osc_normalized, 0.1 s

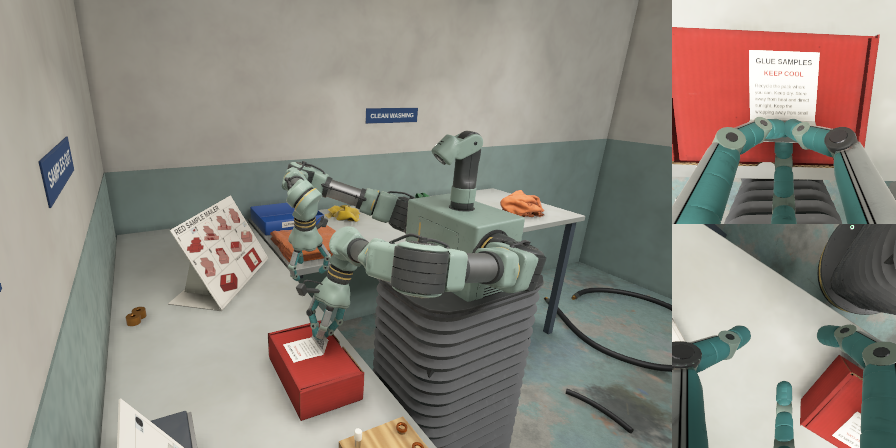R 395 -220 182, -11 -21 -97, 1 98 -21, 72, tips 0 -44 147, 38 22 147, -38 22 146. L 456 0 108, 32 -2 -95, 47 -86 17, 0, tips 0 8 146, 6 -2 145, -7 -5 146. Base. Camera 831 783 701, -44 -83 -33, -89 46 2

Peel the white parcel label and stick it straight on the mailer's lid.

[0.000, 0.000, 0.000, 0.000, 0.000, 0.000, -0.02, 0.000, 0.000, 0.000, 0.000, 0.000, 0.000, 0.000, 0.000, 0.000, 0.000, 0.000, 0.000, 0.000, 0.000, 0.000, 1.00, 0.000, 0.000, 0.000, 0.000, 0.000, 0.000, 0.000, 0.000, 0.000, 0.000, 0.000, 0.000]
